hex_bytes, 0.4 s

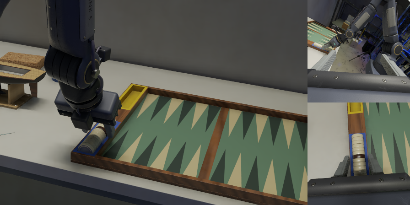R -78 447 812, 15 82 55, 96 0 -27, 44. L -444 209 769, 93 7 -37, -31 -43 -85, 110. Camera 481, 3 42 91, 100 -8 0

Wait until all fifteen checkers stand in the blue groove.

87280362D7F372E7F8989800800800800800800000
